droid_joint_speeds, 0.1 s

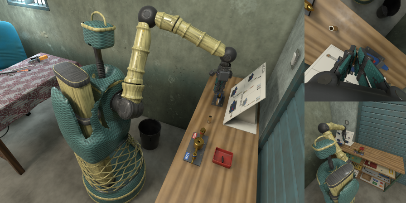R joints 152 -14 -59 112 34 -68 164, 512 -543 177, 0 0 -100, 80 60 0, 9. Torso joints 416. Base. Camera -457 -903 856, 56 53 -63, 69 -72 0

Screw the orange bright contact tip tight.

[0.00, 0.00, 0.00, 0.00, 0.00, 0.00, 0.01, 0.83, 0.000, 0.000, 0.000, 0.00]
